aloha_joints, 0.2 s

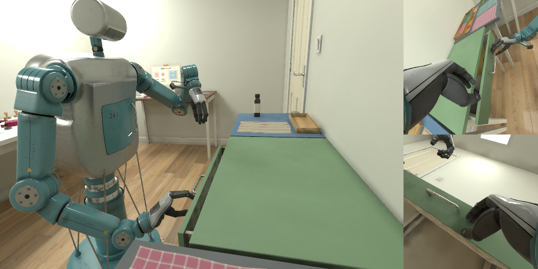R joints 3 20 -21 76 2 51 13, 481 -160 691, 84 45 -30, 26 15 95, 25, tips 15 26 124, 21 67 125, 4 66 125. L joints 49 37 -26 133 62 -96 10, 440 144 902, 0 0 -100, -64 76 0, 25, tips 15 -27 124, 21 -67 125, 4 -67 125. Torso joints 204. Base. Camera 685 -750 1132, -24 92 -30, 97 24 -6
[0.857, 0.648, -0.445, 2.321, 1.076, -1.678, 0.181, 0.26, 0.015, -0.027, 0.124, 0.021, -0.067, 0.125, 0.004, -0.067, 0.125, 0.052, 0.343, -0.364, 1.323, 0.031, 0.884, 0.231, 0.26, 0.015, 0.026, 0.124, 0.021, 0.067, 0.125, 0.004, 0.066, 0.125, 0.204, 0.000, 0.000, 0.000]

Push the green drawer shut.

[0.857, 0.647, -0.446, 2.319, 1.076, -1.677, 0.180, 0.26, 0.015, -0.027, 0.124, 0.021, -0.067, 0.125, 0.004, -0.067, 0.125, 0.180, 0.322, -0.384, 1.210, 0.027, 0.871, 0.267, 0.30, 0.015, 0.027, 0.124, 0.021, 0.067, 0.125, 0.003, 0.073, 0.128, 0.204, 0.000, 0.000, 0.000]
